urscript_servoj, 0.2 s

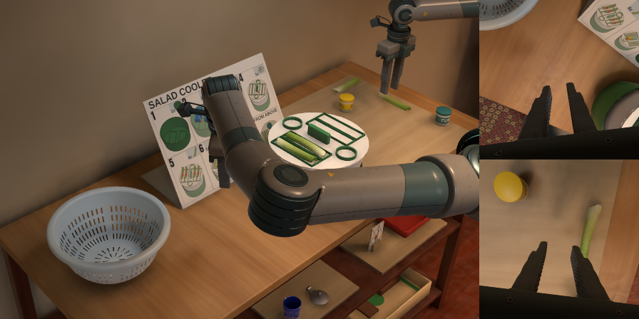R joints 97 66 -100 106 -88 85 -128, 574 -429 100, 0 1 -100, -22 -97 -1, 40. L joints 119 64 -111 106 107 -80 70, 594 374 217, 10 -18 -98, 50 -84 21, 26. Torso joints 674. Base. Camera -174 1349 1172, 48 -65 -59, -79 -61 2
servoj([1.6956, 1.1536, -1.7413, 1.8452, -1.5404, 1.4853, -2.2294]) # right
rq_move(176) # right
servoj([2.0689, 1.1178, -1.9392, 1.8434, 1.8640, -1.3885, 1.2163]) # left
rq_move(204) # left
set_torso([0.674])
set_base([0.000, 0.000, 0.0000])

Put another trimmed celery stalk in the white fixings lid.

servoj([1.6715, 1.2022, -1.7561, 1.7697, -1.5602, 1.4582, -2.3389]) # right
servoj([2.0680, 1.1178, -1.9399, 1.8434, 1.8630, -1.3880, 1.2163]) # left
set_base([0.000, 0.000, -0.0002])
